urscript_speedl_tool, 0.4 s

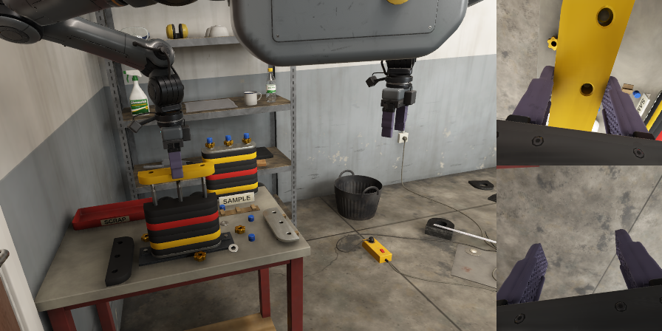R 409 280 968, 0 100 0, 70 0 71, 76. L -207 322 840, 0 100 0, -25 0 97, 53. Base. Camera 573, -2 36 93, 100 5 0

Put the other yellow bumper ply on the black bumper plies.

speedl(in_tool([0.000, 0.000, 0.000, 0.00, 0.00, 0.00]), a=5) # right
rq_move(49) # right
speedl(in_tool([-0.001, -0.001, 0.009, 0.00, 0.00, 0.00]), a=5) # left
rq_move(138) # left
set_base([0.000, 0.000, 0.000])
